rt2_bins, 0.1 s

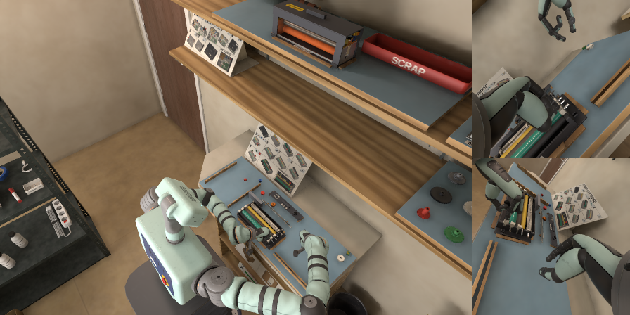R 495 -254 152, 1 0 -100, 58 82 0, 7, tips 13 26 104, 13 54 106, 5 36 62. L 422 -111 78, 31 -15 -94, -93 15 -34, 0, tips 18 -37 68, 15 -39 104, 5 -36 63. Base. Camera -92 -564 1418, 40 53 -74, 78 -63 -3

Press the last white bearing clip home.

0 128 128 128 128 128 128 232 128 128 128 128 128 128 128 128 128 128 128 124 128 128 128 255 128 128 128 128 128 128 128 128 128 128 128 128
